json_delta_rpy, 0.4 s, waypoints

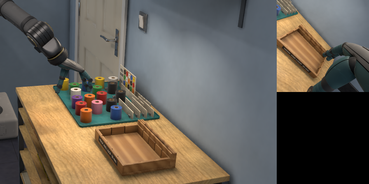R 316 -319 278, 0 0 -100, 100 0 0, 81, tips 13 -10 103, 18 89 104, 3 89 105. Base. Camera -69 -1665 803, 39 85 -35, 92 -39 7

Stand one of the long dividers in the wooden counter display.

{"arm": {"position": {"x": 59.2, "y": 58.7, "z": -25.2}, "rotation": {"roll": 1.5, "pitch": -1.8, "yaw": -0.1}, "grip": 0.67, "thumb": {"thumb_x": 0.2, "thumb_y": 17.4, "thumb_z": 1.2}, "index": {"index_x": -0.1, "index_y": -17.6, "index_z": 1.3}, "middle": {"middle_x": 0.0, "middle_y": -17.9, "middle_z": 0.0}}, "base": {"forward": 0.2, "left": 0.0, "turn_left": 0.0}}
